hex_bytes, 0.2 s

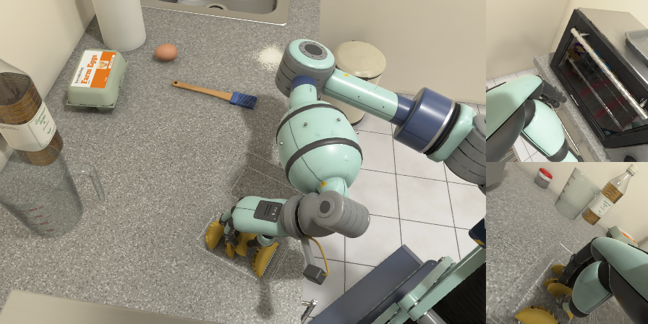R 35 667 300, -11 99 8, -92 -13 36, 14, tips 15 34 123, 24 60 125, 7 65 124, -10 41 61. L 233 490 -140, -48 58 66, 55 -39 74, 96, tips 15 12 123, 21 -106 124, 4 -106 125, -13 -107 122. Camera 1613, 4 82 57, 100 -5 0

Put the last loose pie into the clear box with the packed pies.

800800800800800800AB57FF77880980187B80180084D8068007F3836800800800800800800000800800800800800800800800800800800800
